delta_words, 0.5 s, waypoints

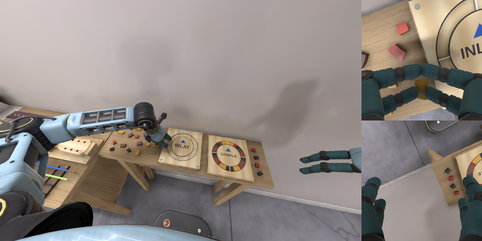R 408 339 95, 0 100 0, -82 0 57, 112, tips 19 -66 131, 19 66 131, -19 66 131, -19 -66 131. L -99 503 316, 10 98 18, 87 0 -49, 0, tips 19 6 108, 19 -7 108, -19 -12 109, -19 12 109. Base. Camera 547, 0 75 67, 100 0 0

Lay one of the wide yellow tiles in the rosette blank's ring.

R left 1t500500500i500500500m500500500r500500500 L right 8 away 20 tipaway 1 ccw 52t500499499i500502498m500503498r500497498 B500500500
